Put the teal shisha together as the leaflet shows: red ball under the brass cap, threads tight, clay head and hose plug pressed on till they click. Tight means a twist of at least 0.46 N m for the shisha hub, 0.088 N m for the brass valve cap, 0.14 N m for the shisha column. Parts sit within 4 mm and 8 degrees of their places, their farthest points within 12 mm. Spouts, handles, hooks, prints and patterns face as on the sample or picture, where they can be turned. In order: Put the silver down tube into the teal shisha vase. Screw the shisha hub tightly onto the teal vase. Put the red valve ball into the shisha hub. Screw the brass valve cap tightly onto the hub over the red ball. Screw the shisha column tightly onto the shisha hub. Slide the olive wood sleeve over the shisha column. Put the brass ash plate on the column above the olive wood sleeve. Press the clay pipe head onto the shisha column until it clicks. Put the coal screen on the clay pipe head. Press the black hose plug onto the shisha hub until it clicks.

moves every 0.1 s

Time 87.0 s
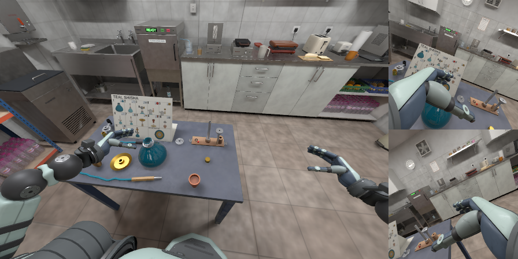C545 R606601316419521554554494584081t513490603i518589604m503590605r489590602e619545233 L439598337584537539544496410081t513510603i518411604m503411605r489410602e384610241 E514545

R500499499 L500499499
B501503501
B503512503
B506523506
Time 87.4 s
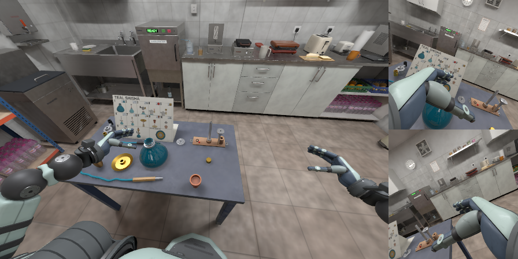C545 R606601316419520554555495584081t513490603i518589604m503590605r489590602e619545233 L438597338584538539544496410081t513510603i518411604m503411605r489410602e383609241 E514545

L495502501 B510535510
B513545513
B514553514
B515558516
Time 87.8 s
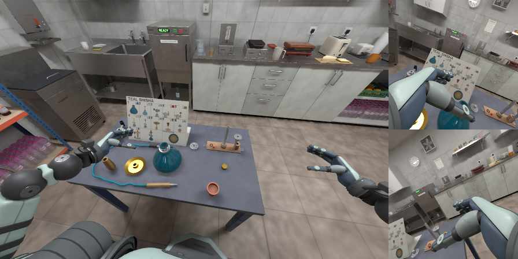C545 R606601316419521554554495584081t513490603i518589604m503590605r489590602e622544230 L438598337584538539544495410081t513510603i518411604m503411605r489410602e387610239 E514545

B516561517
B517562517
B516560517
B515557516
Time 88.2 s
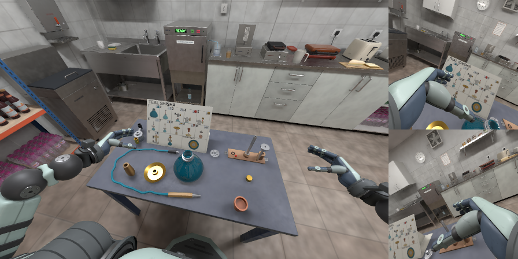C545 R607601316419521554554495584081t513490603i518589604m503590605r489590602e623545230 L439598337584538539544495410081t513510603i518411604m503411605r489410602e387609239 E514545

B514552514
B512544512
B509534510
B506524507
